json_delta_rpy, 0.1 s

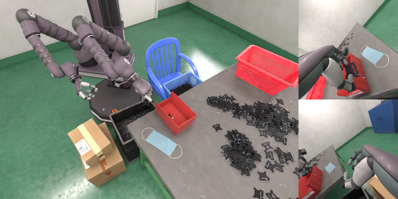R 505 151 895, 0 91 -41, 100 1 0, 11, tips 16 22 122, 16 61 123, 7 35 80, -9 32 70, -22 32 63. L 500 469 899, -6 35 -93, -62 -75 -24, 19, tips 15 -17 122, 15 -65 123, 7 -38 66, -9 -37 58, -23 -35 52. Camera 1063 580 1649, -60 -11 -79, -18 98 0

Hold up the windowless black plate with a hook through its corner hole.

{"right": {"position": {"x": -1.6, "y": 5.2, "z": -5.8}, "rotation": {"roll": 1.8, "pitch": -0.1, "yaw": 0.0}}, "left": {"position": {"x": 1.3, "y": -20.2, "z": 0.5}, "rotation": {"roll": 1.1, "pitch": 2.3, "yaw": -1.7}, "grip": 0.03}}
